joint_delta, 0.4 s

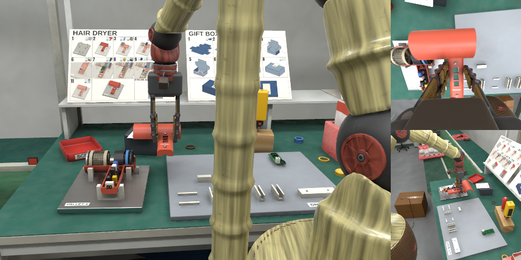R joints -37 23 26 80 1 51 25, 536 391 147, 0 1 -100, 20 -98 -1, 41. Torso joints 316. Base. Camera -377 196 475, 94 11 -32, 12 -99 1

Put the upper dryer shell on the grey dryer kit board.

R589498515515493474405491 B500500500
